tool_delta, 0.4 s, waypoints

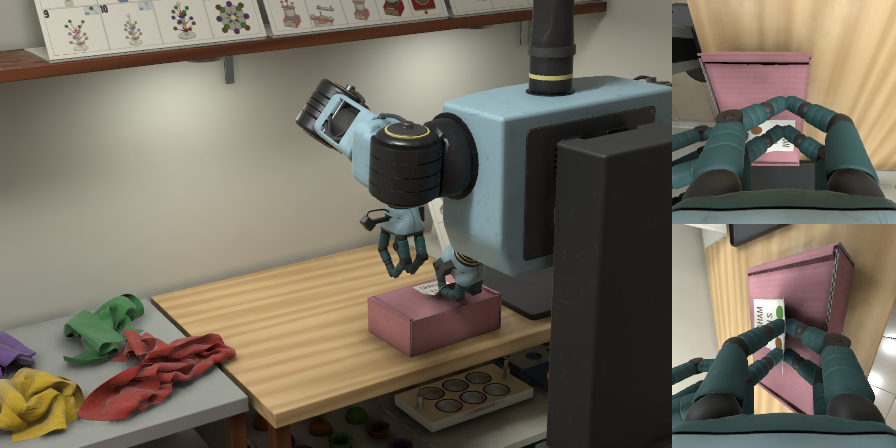R 201 722 1734, -14 74 66, 43 65 -63, 0, tips 19 -4 130, 19 6 130, -19 4 129, -19 -7 130. L 106 698 1761, 0 100 0, -52 0 85, 0, tips 19 7 128, 19 -4 127, -19 -6 127, -19 5 127. Base. Camera 827, -1 32 95, 100 3 0

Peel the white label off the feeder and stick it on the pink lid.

R499498501500500500501t500516491i500479488m500482490r500516492 L431502528500500499500t500499500i500502499m500504498r500496498 B500500500
